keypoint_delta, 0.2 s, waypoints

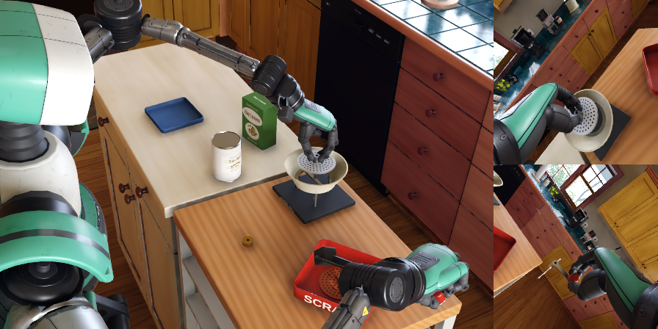R 290 725 629, 42 90 12, 60 -38 70, 10, tips 14 32 124, 24 58 125, 5 56 125, -10 43 56, -22 41 51. L 152 800 1079, 0 100 2, -99 1 -10, 5, tips 15 -37 124, 23 -56 125, 5 -58 125, -10 -43 56, -22 -42 51. Base. Camera 922, 0 61 79, 100 0 0

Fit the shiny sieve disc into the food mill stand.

R498499506506497507495504493t506526490i496482492m500490496r500500500l500500500 L500504500505501501496501500t501482493i498509497m500510495r500500500l501501500 B500500500
